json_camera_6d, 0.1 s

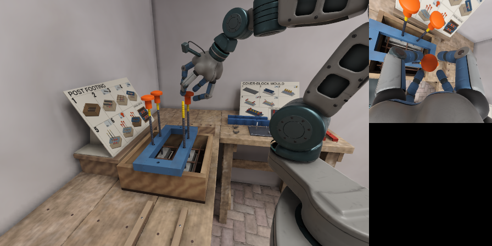R 21 -124 625, -49 54 69, 64 -32 70, 53, tips 0 -36 156, 35 0 156, 0 35 156, -36 0 156. Base. Camera 470, -3 -93 -37
{"arm": {"position": [0.021, -0.124, 0.625], "rotation": [-0.599, -0.779, 0.183, 0.636, -0.325, 0.700], "gripper": 0.053, "thumb": [0.000, -0.036, 0.156], "index": [0.035, 0.000, 0.156], "middle": [0.000, 0.035, 0.156], "ring": [-0.036, 0.000, 0.156]}, "base": [0.000, 0.000, 0.000]}

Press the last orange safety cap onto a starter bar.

{"arm": {"position": [0.039, -0.145, 0.606], "rotation": [-0.599, -0.779, 0.184, 0.636, -0.324, 0.700], "gripper": 0.029, "thumb": [0.000, -0.022, 0.152], "index": [0.015, 0.000, 0.149], "middle": [0.000, 0.015, 0.148], "ring": [-0.016, 0.000, 0.149]}, "base": [0.000, 0.000, 0.000]}
